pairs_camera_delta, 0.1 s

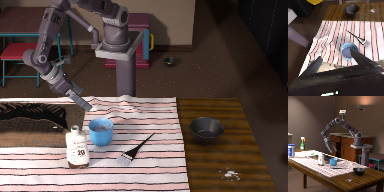R -226 10 1407, 55 54 64, 39 51 -77, 110. Camera 943, 1 -84 -54

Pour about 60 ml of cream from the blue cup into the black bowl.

position x=+9 y=+32 z=-4 rotation rx=+1.2 ry=+10.5 rz=+0.3
